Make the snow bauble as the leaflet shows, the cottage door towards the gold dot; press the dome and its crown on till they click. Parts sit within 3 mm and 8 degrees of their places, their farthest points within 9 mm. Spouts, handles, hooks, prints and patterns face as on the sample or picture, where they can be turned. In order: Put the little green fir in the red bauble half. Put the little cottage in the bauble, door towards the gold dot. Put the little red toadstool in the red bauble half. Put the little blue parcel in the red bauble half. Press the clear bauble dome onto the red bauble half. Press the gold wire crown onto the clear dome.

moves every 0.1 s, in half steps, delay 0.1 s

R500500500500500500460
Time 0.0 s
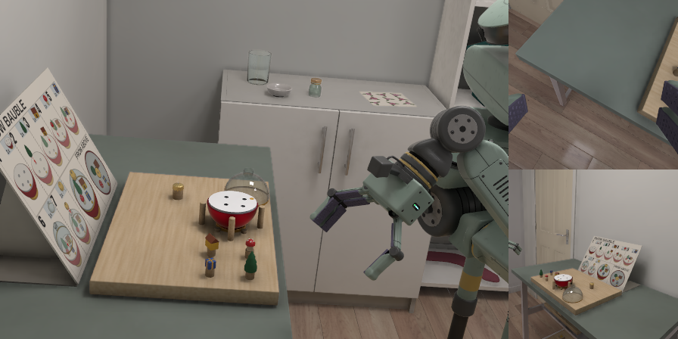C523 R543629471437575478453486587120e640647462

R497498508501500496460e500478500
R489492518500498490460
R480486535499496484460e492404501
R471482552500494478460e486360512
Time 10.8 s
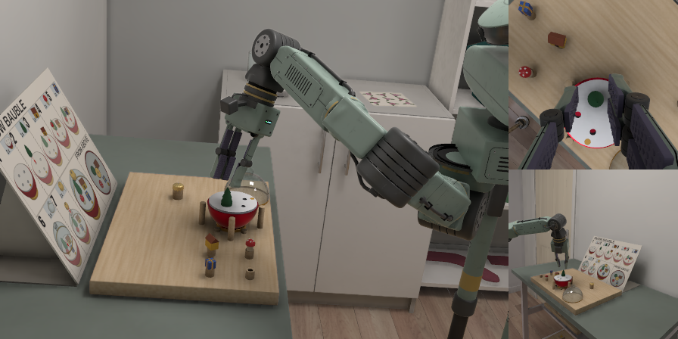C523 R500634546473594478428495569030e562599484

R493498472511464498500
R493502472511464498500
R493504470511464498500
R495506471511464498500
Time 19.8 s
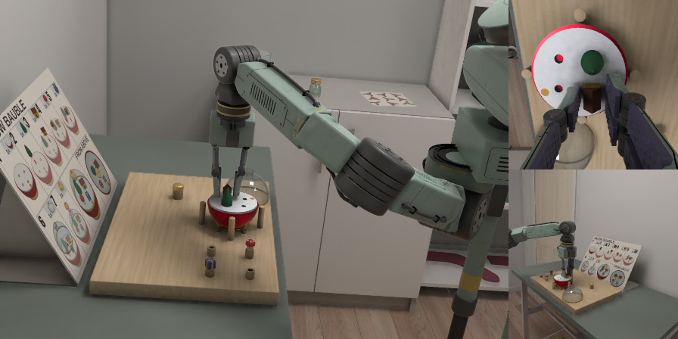C523 R499644556500600500400500499025e554605487

R506462491493526505500
R509468483493532507500e513488496
R511476471493536507507e520492487
R514484468491536507500
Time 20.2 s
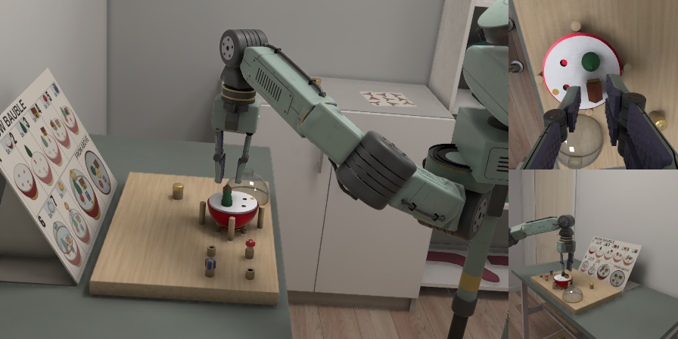C523 R501636554496600497401497516025e555602488

R514488464491536507500
R514492464493536507500
R514496464493536505500
R514500464491536505500e525516472
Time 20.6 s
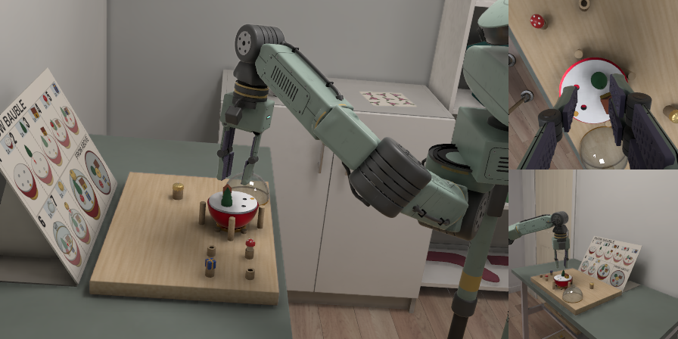C523 R503633547489599493409493542032e560604483

R516502464491538507500e527516472
R517504462491538507500e540508470
R515508462493536507500e549498472
R514508464493534507500e545508471
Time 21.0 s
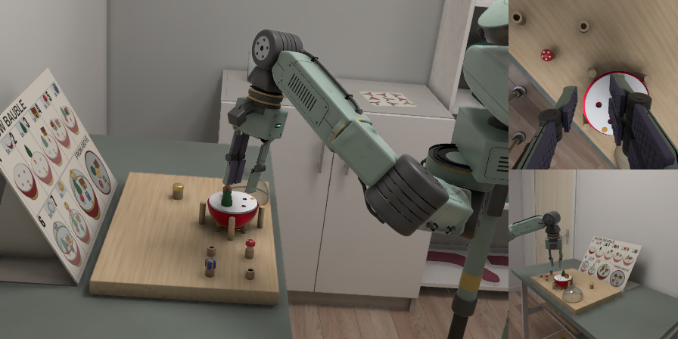C523 R507634539483598491425493565032e566607476

R514510464491536507500e538524470
R514514466491536505500e541518473
R514518466491536505500e553508473
R514518466493536507500e549520472
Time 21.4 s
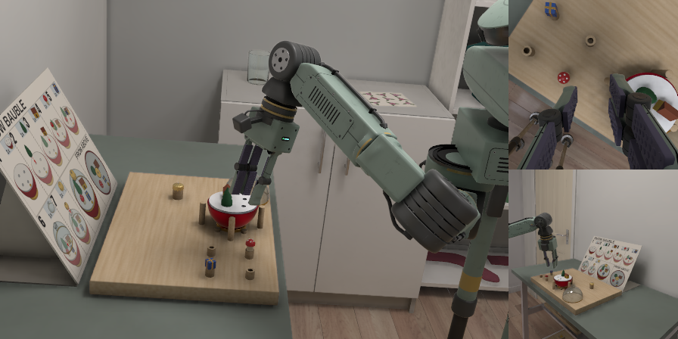C523 R510636532475596491445494583032e575610470

R514522468493538507500e547530472
R511528471493538507500e553522476
R510532477491536507500e548520480
R506532487493530505500e529530483
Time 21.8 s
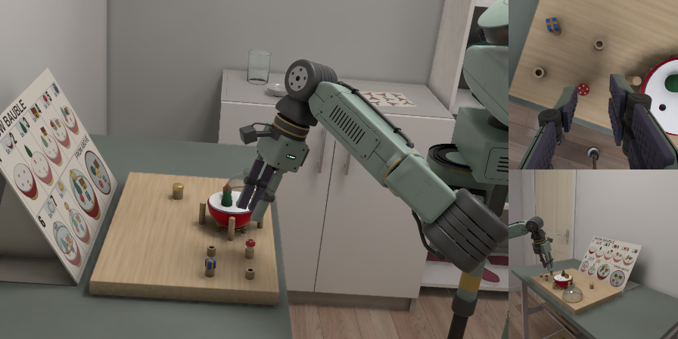C523 R512641525468594493470497595032e587615464

R503530492495522503500
R503522496498510502500
R500512498
R500506500
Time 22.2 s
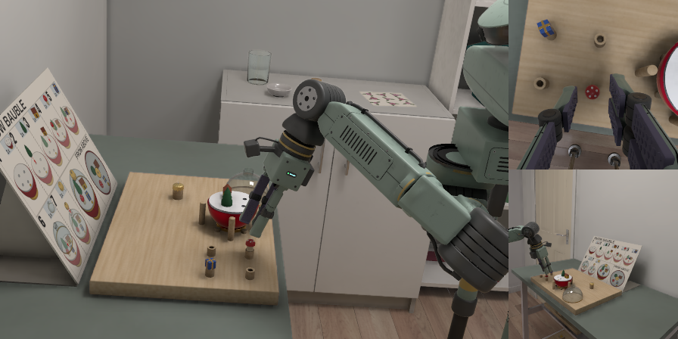C523 R513647523464593495486500599032e591620462

hold
hold
R498512500
R498526500
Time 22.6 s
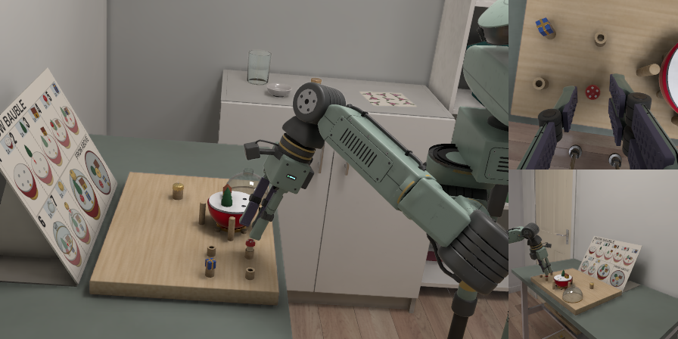C523 R513647523464593495486500599032e591621462

R498532500
R498526500
R500516500500502500500
hold
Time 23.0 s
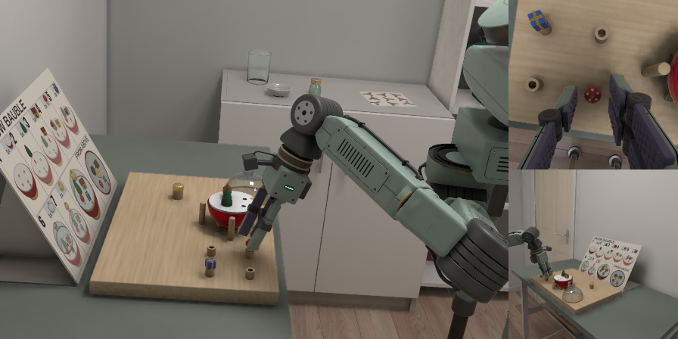C523 R513653523464593495486500599032e591624461

hold
R500500500500500500476
hold
hold
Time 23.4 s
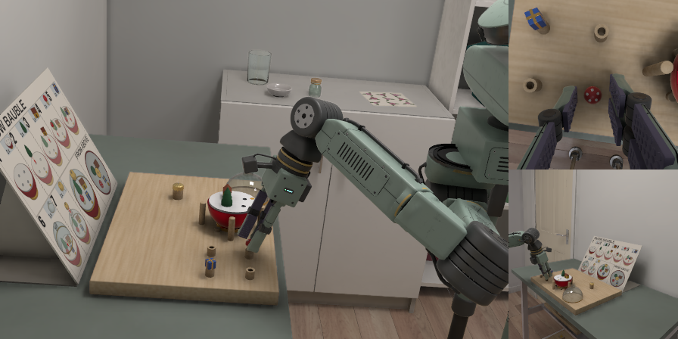C523 R513654523464593495486500599032e591625461

hold
hold
hold
hold
